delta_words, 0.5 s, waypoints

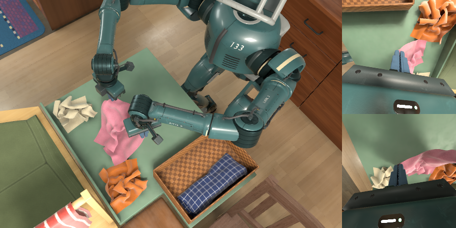R -167 1067 557, 0 100 0, 72 0 -69, 1. L -49 1060 412, 1 100 1, -92 1 -38, 2. Base. Camera 1212, 4 91 42, 100 -4 0

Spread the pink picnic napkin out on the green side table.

R up 72 away 10 cw 6 close 1 L left 3 up 66 away 7 ccw 3 close 2
